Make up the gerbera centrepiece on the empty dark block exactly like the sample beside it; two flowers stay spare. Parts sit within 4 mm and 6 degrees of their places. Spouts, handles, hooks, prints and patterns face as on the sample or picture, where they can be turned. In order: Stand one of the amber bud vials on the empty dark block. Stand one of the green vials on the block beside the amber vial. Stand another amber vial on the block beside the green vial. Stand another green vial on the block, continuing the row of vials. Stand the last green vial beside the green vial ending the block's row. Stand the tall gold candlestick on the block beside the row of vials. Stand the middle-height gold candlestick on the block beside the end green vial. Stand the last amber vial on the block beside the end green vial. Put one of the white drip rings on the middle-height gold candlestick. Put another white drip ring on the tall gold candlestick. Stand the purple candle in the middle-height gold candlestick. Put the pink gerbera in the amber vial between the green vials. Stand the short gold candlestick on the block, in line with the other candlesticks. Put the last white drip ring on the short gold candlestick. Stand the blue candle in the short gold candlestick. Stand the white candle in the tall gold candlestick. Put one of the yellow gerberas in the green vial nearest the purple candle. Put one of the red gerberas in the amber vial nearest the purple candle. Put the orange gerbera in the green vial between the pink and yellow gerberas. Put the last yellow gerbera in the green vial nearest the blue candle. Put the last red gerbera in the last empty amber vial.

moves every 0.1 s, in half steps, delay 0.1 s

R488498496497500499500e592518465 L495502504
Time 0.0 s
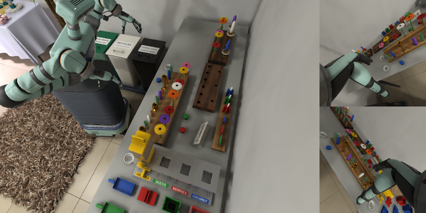C557 R436647377498600508600503492081t513490603i518589604m503590605e337623351 L452644475501600502400501503080t513510603i518411604m503410605e410597551

R482478491e586506467 L491486497
R483470493e570468483 L489472497499500498500e525500485
R480456496496500499500e563442487 L487454500e514480485
R478442497493498498500e566436484 L485444501e516474484
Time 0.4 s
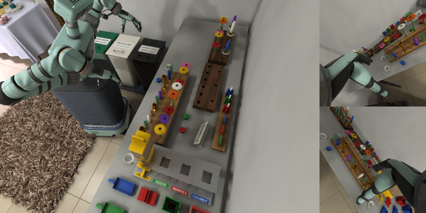C557 R435640377498600506600502493081t513490603i518589604m503590605e334616353 L451638474502600502400502503080t513510603i518411604m503410605e406591550

R478436499494498496500e571442478 L489446499e523478482
R484448497e577452472 L497456497e530482482
R489456498e580460467 L501464497e532486481
R489462499499496496500e579466465 L499470498e534490482
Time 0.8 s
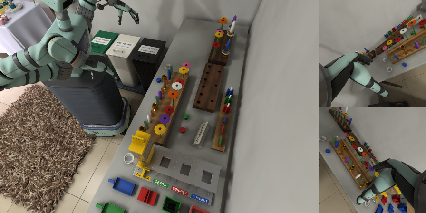C557 R434630376498600505600502492081t513490603i518589604m503590605e332601355 L451627474502600502400502503080t513510603i518411604m503410605e402579549

R487472500e578474467 L497484499e540500482
R485484499e576496468 L498496501499500503500e545518483
R482492498498498494500
L496500499
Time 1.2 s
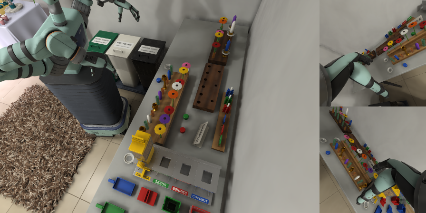C557 R436628376498600506600503493081t513490603i518589604m503590605e332594355 L452626475500600502400500503080t513510603i518411604m503410605e402575549

hold
hold
B502500498
B509500490
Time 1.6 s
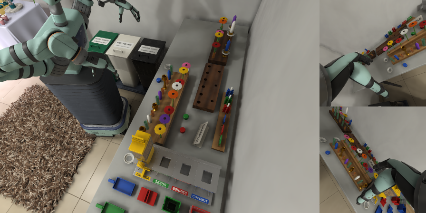C557 R435628376498600506600503492081t513490603i518589604m503590605e332594355 L452626474501600502400501504080t513510603i518411604m503410605e402575549

B519499478
B529498467
B538497457
B546496449
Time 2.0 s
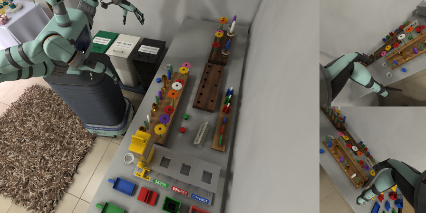C557 R437627365499600506598502483081t513490603i518589604m503590605e333595354 L463626462501600502401501513080t513510603i518411604m503410605e422576540

R483492497 B552496442
B555495438
B556494436
R504478521494494494500 B555494438
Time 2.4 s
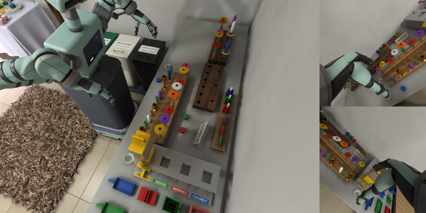C557 R432624342504600504593498463081t513490603i518589604m503590605e337596350 L478623431503600501406503534080t513510603i518411604m503410605e457577519

R540504508e547506469 L542512500 B552496441
R550532483503500510500e534504478 B549496446
R525534474e518506487 B543497453
R493510487503502500500e505506493 L489494491 B534498462
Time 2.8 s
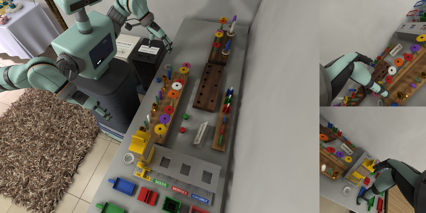C557 R440629323499600506587503451081t513490603i518589604m503590605e344597342 L498628405500600502411499546080t513510603i518411604m503410605e487580490

Re501502496 B523498473
R479484519 B512499485
hold
R505498507
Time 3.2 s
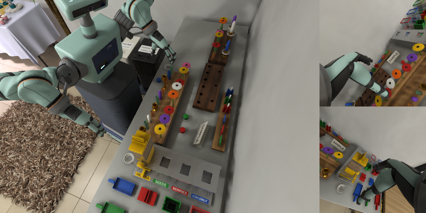C557 R435628318502600506584502445081t513490603i518589604m503590605e343597341 L496626397502600501414501551080t513510603i518411604m503410605e493579482

hold
R505502494
hold
hold
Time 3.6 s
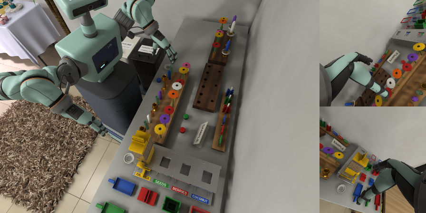C557 R436629318501600506584502446081t513490603i518589604m503590605e344597340 L497626396501600501414500551080t513510603i518411604m503410605e494579481

hold
L497496506499500499500
hold
hold
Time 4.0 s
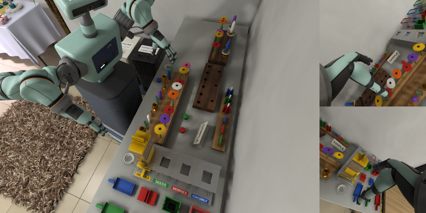C557 R436628318501600506584502446081t513490603i518589604m503590605e344597340 L497626396502600501414501551080t513510603i518411604m503410605e494579482

E507504
E529517
E561536
E592555
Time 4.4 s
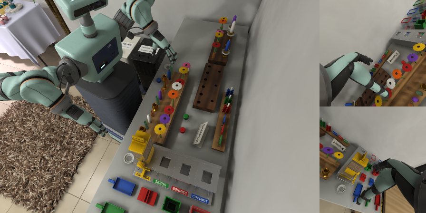C557 R436628318501600506584502446081t513490603i518589604m503590605e344597340 L497626396502600501414501551080t513510603i518411604m503410605e494579481

E612567
E613568
E596557
E563538
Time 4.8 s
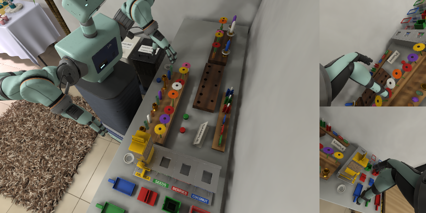C557 R436628318501600506584502446081t513490603i518589604m503590605e344597340 L497626396502600501414501551080t513510603i518411604m503410605e494579481

hold
hold
hold
hold
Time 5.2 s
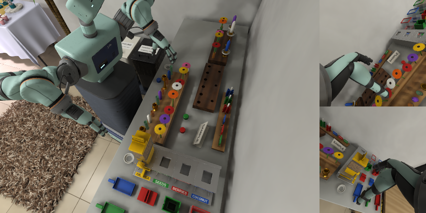C557 R436628318501600506584502446081t513490603i518589604m503590605e344597340 L497626396502600501414501551080t513510603i518411604m503410605e494579481

hold
hold
L491516497500504500500t500499500i500501500m500502500
L485540492500506500500t500493501i500507501m500507500
L479562485500510500500t500489501i500512501m500512500
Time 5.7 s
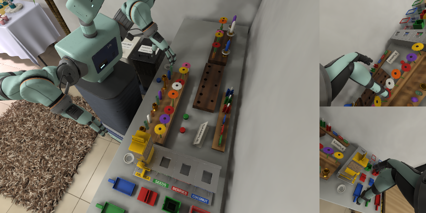C557 R436628318501600506584502446081t513490603i518589604m503590605e344597340 L495632394502600501416501554078t513506604i518416605m504415605e494580480

L474576480498512502500t500485501i500514501m500512500
L470584476498514502500t500487500i500512500m500512500
L470584476500514500500t500488500i500511500m500512500
L470586478500514500500t500495500i500503500m500503500
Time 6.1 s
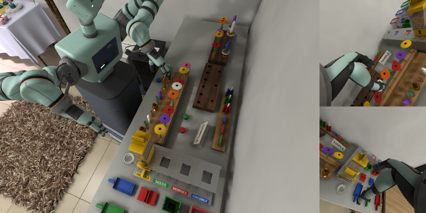C557 R436628318501600506584502446081t513490603i518589604m503590605e344597340 L489651389502600501422501562047t513491605i518431606m504430605e498587471

L468588479498514502500t501481498i500512499m500507499
L470588478498514502500t500498500i500502500m500503500
L472586478498514500500t500488498i500509499m500507499
L472586480498514500500t499506500i500497500m500501500
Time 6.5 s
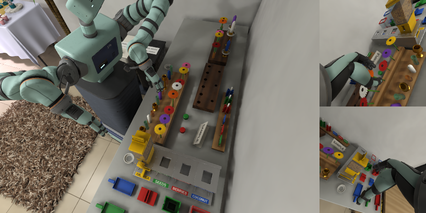C557 R436628318501600506584502446081t513490603i518589604m503590605e344597340 L483669384501600500428500570034t513482604i518437605m504434605e501597460

L473588482498512502500
L475588482498512502500
L479586485500510500500
L484578490500508500500
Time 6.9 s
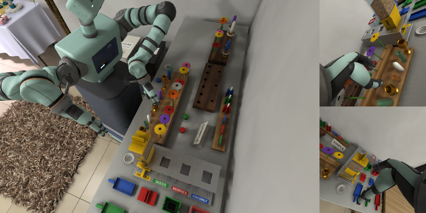C557 R436628318501600506584502446081t513490603i518589604m503590605e344597340 L478689379500600501435499576040t512487604i518434605m504434605e502611450

L489564494
L496548499498502500500
L498530500
L500514502
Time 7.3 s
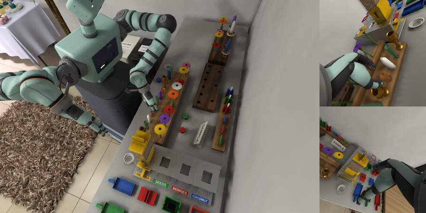C557 R436628318501600506584502446081t513490603i518589604m503590605e344597340 L476701378500600500436500577040t512487604i518434605m504434605e503620447

hold
hold
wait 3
L499494504
hold
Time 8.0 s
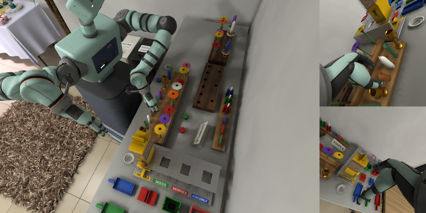C557 R436628318501600506584502446081t513490603i518589604m503590605e344597340 L476701378500600500436500577040t512487604i518434605m504434605e503620447

L499496504
hold
hold
L500510502t500498500i500502500m500502500
L500524500t500492500i500508500m500507500
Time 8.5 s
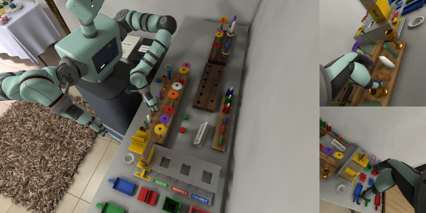C557 R436628318501600506584502446081t513490603i518589604m503590605e344597340 L476702378500600500436500577040t512487604i518434605m504435605e503621447

L498530500t500488500i500512500m500511500
L498530502t500489500i500512500m500511500
L498530502t500490500i500506500m500510500
L498524502t500498500i500505500m500504500
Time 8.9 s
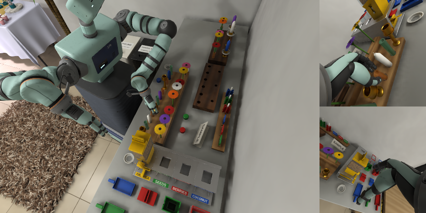C557 R436628318501600506584502446081t513490603i518589604m503590605e344597340 L476710378500600500436500577015t512475604i518447605m504447605e503627445

L501514504t500502500i500501500m500499500
Lt501497499i500504499m500500499
Lt501490497i500507498m500502499
L498496502t501492498i500505498
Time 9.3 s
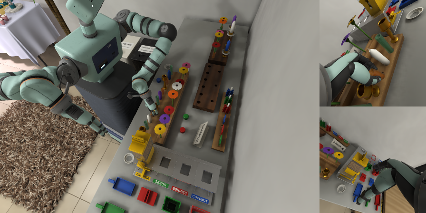C557 R436628318501600506584502446081t513490603i518589604m503590605e344597340 L476712378500600500436500577015t512476604i518448605m504447605e503629445

Lt501495499i500504499
L498494502t501495499i499505499
L498482502t501493498m500503499
L500468502t501492498i499506498
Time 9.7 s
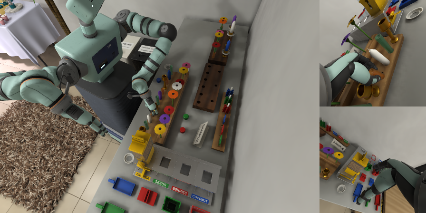C557 R436628318501600506584502446081t513490603i518589604m503590605e344597340 L476711378500600500436500577013t513475604i518449606m503448605e503628445

L500452502t501491498
L500436502i500507498e498450511
L508416501500502500500i500506498e497436519
L518404499500504500500
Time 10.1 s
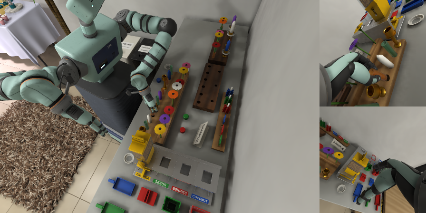C557 R436628318501600506584502446081t513490603i518589604m503590605e344597340 L477697378500600500437500577013t513474604i518449605m503448605e503617448

L536404494500506500500t501490497i499507497m500503499
L553412489500508500500t501489496i499508497m500504499
L571426487500510500500t501487496i499509497
L585444488500514500500
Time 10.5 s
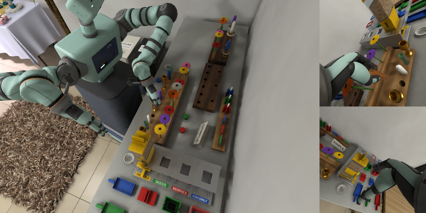C557 R436628318501600506584502446081t513490603i518589604m503590605e344597340 L488679375500600500441500581012t512474604i518449605m503449605e505608458

L598464492500516500500
L603482498500518498500
L602498506500520498500
L602508514498520500500
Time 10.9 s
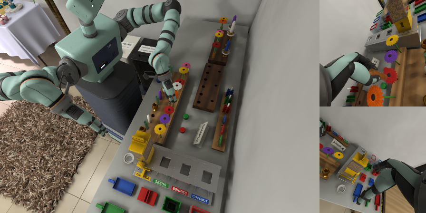C557 R436628318501600506584502446081t513490603i518589604m503590605e344597340 L508674374500600501451499587012t512474604i518449605m503449605e511613467

L599518527498520500500
L595526537500522498500
L587532547500522498500
L578538554500520498500
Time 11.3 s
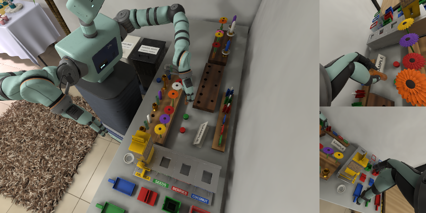C557 R436628318501600506584502446081t513490603i518589604m503590605e344597340 L529679380499600500466499594012t512474604i518449605m503449605e516624476

L569544564500520498500
L558548568500520498500e509546545
L542552558500516498500e505542534
L527554544500510500500e503540522
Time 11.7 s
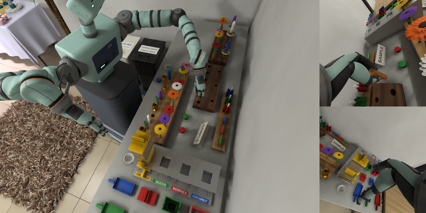C557 R436628318501600506584502446081t513490603i518589604m503590605e343597340 L544690393500600500480500598012t512474604i518449605m503449605e518634486

L513546528500506500500
L504532512t501492498i500506498
L499514504
hold
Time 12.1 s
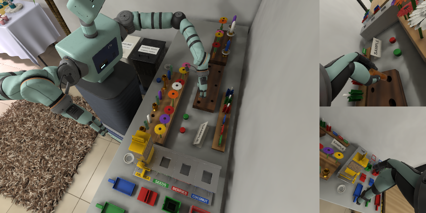C557 R436628318501600506584502446081t513490603i518589604m503590605e344597340 L547699398500600500484500599012t512474604i518449605m503449605e519639488

L498498502m501503499
hold
hold
L496506503499500496500
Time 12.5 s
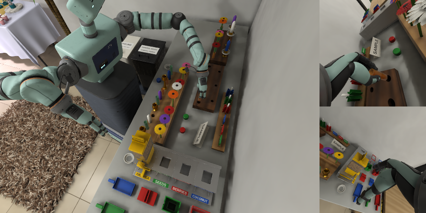C557 R436628318501600506584502446081t513490603i518589604m503590605e344597340 L547700398500600500483500599012t512474604i518450605m504449605e519639488

L494514501499500494500
L494520503499500494500
L496522503
L498522502498500500500
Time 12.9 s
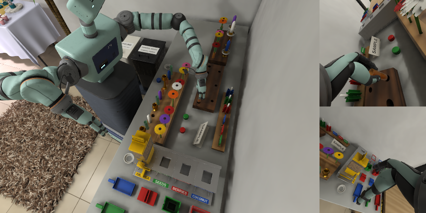C557 R436628318501600506584502446081t513490603i518589604m503590605e344597340 L546704398504600500483501599012t512474604i518450605m504449605e518641488

L498522502
L498522502
L498518500
hold
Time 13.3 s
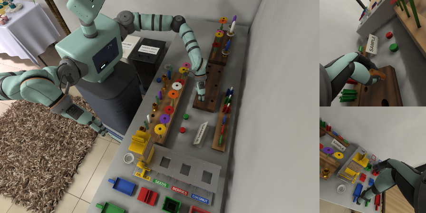C557 R436628318501600506584502446081t513490603i518589604m503590605e344597340 L546709398503600499484502599012t512474604i518450605m504449605e518645487

L498500502
hold
hold
Lt502493498i499504499
L498496502t501498500i500501500m500501500
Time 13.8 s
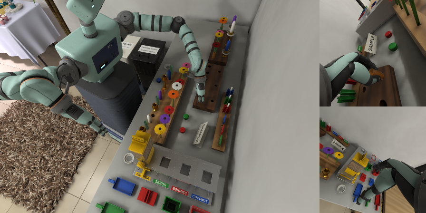C557 R436628318501600506584502446081t513490603i518589604m503590605e344597340 L546710398503600499484502599012t512474604i518450605m504449605e518645487

Lt500501500i500499500m500499500
Lt500501500i500499500m500498500
Lt500502500i500498500m500498500
L498494502t500502500i500498500m500497500
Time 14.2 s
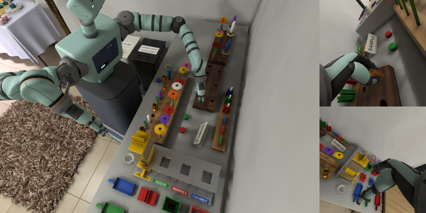C557 R436628318501600506584502446081t513490603i518589604m503590605e344597340 L546710398503600499484502599016t512476604i518448606m504447605e518645487

L498482502t500505500i500493500m500494500
L496466503t500511500i500488500m500489500
L494446499t500509500i500489500m500490500
L490430489500498500500
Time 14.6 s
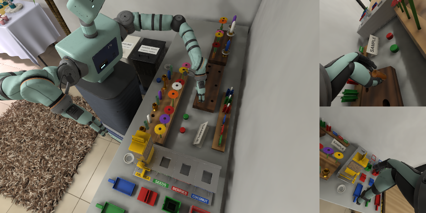C557 R436628318501600506584502446081t513490603i518589604m503590605e344597340 L545701397503600499483502599037t512486604i518436606m504436605e519641488

L481422471500494500500e498452478
L467422449500492500500e495448458
L455432432500488500500
L444448426500486502500
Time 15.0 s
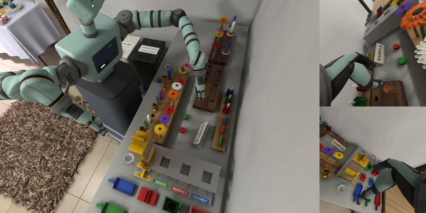C557 R436628318501600506584502446081t513490603i518589604m503590605e344597340 L539688387503600499477502597040t512487604i518434606m504434605e518630481

L436458427500484502500
L430466430500482500500
L421472436500482500500
L414476441498482502500
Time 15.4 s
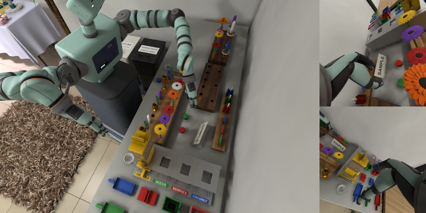C557 R436628318501600506584502446081t513490603i518589604m503590605e344597340 L524681371502600500465501594040t512487604i518434606m504434605e513623466

L409482448498482502500e467470434
L406486456500482500500e462466437
L401492465500482500500
L399494474498482502500
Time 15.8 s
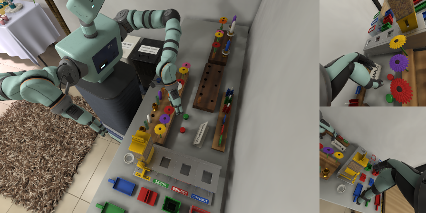C557 R436628318501600506584502446081t513490603i518589604m503590605e344597340 L503678360502600500452500588040t512487604i518434606m504434605e505615452

L396502482498482502500
L395510491500484502500
L398522496500484502500
L405534501500486502500
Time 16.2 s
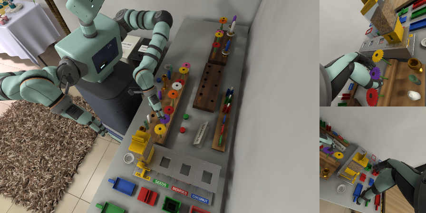C557 R436628318501600506584502446081t513490603i518589604m503590605e344597340 L481681357501600500441500581040t512487604i518434606m504434605e495612441

L426546506500490500500
L450552506498492500500
L472546504
L490536504
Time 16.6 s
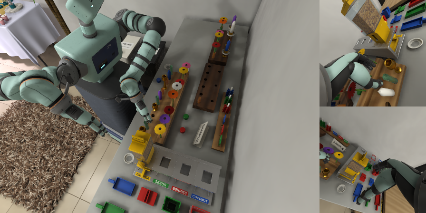C557 R436628318501600506584502446081t513490603i518589604m503590605e344597340 L468693357500600500437500577040t512487604i518434606m504434605e489616434

L497518505e495510493
L499502504
L498496502500500500500
hold
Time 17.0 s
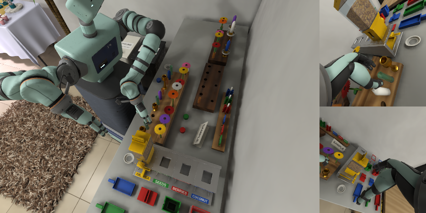C557 R436628318501600506584502446081t513490603i518589604m503590605e344597340 L468695358500600500437500577040t512487604i518434606m504434605e489616433

L500498502t501497500i499503500m500503500
L502510502t501491500i499509500m500508500
L502522502t500488500i500513500m500512500
L500526502t500489500i500513500m500512500
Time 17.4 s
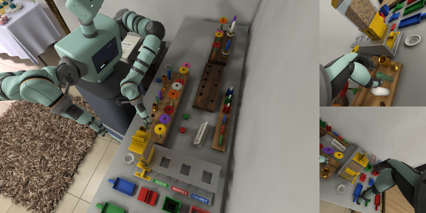C557 R436628318501600506584502446081t513490603i518589604m503590605e344597340 L469698357500600500437500577025t513480604i518442606m504441605e489619432

L498526502t500491500i500507500m500505500
L498524502t500497500i500504500m500505500
L501522504t500499499i500503499m500501499
L501514504t500494497i500506497m500503498
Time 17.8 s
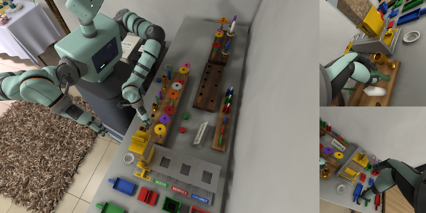C557 R436628318501600506584502446081t513490603i518589604m503590605e344597340 L469703357500600500437500577014t513475605i518449606m504448606e489623431

Lt501488496i499508497m500504498
hold
Lm500504499
Li500507498
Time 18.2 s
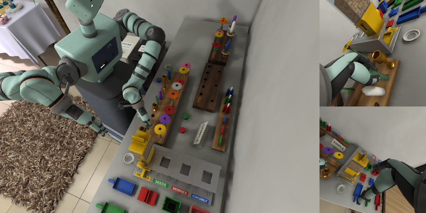C557 R436628318501600506584502446081t513490603i518589604m503590605e344597340 L469704357500600500437500577011t513474604i517451605m503448605e489623431

L498496502
L498484502
L500468502t500491498i499504499
L500452502t500493498i499503499
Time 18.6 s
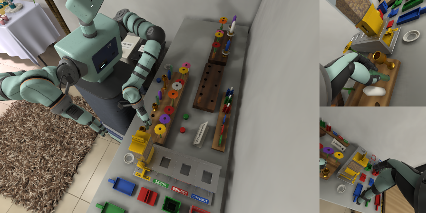C557 R436628318501600506584502446081t513490603i518589604m503590605e344597340 L469700357500600500437500577011t513474604i518451605m503448605e489621432

L501438504
L501418504
L505402503
L515396504t500491497i500505498
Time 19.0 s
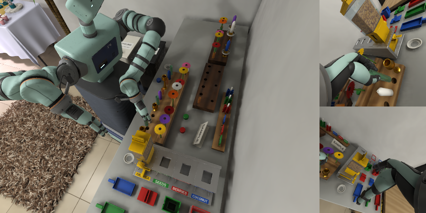C557 R436628318501600506584502446081t513490603i518589604m503590605e344597340 L469682357500600500437500577011t513474604i517451605m503448605e489611436

L531400505t500490497i500506498
L554416508500502500500t500489497m500505498
L573432511500504500500t501488497i499507498m500506498
L588454518500504502500
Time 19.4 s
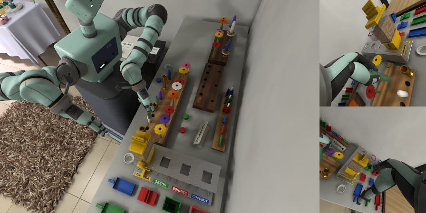C557 R436628318501600506584502446081t513490603i518589604m503590605e344597340 L480666358500600500438500578010t513473604i518452605m503448605e494604444

L597476523500504500500
L598492529500504500500
L597502535500504500500e540522548
L596506541500506498500e537520551
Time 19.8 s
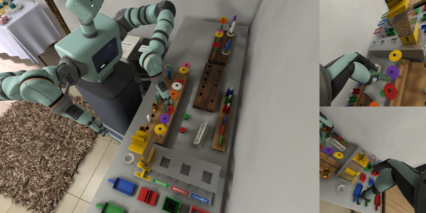C557 R436628318501600506584502446081t513490603i518589604m503590605e344597340 L502664364499600500440499580010t513473604i517452605m503448605e504607456

L592508546500506498500
L587508553500504500500
L585508559500504500500
L581510564500504500500
